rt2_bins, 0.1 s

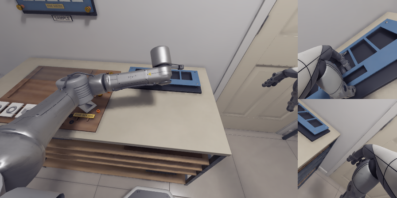R 514 -434 166, 0 0 -100, 100 9 0, 104, tips 9 -10 133, 25 112 135, 6 113 135, -11 113 131. L 701 -9 46, 1 -1 -100, -100 -1 -1, 38, tips 14 -24 134, 25 -78 135, 7 -78 135, -11 -46 60. Base. Camera 133 6 516, 66 7 -75, 11 -99 0

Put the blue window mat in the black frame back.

0 128 128 128 128 128 128 0 128 128 128 128 128 128 128 128 128 128 128 128 128 128 125 128 128 128 197 128 128 128 128 128 128 128 128 128 128 128 128 128 128 128
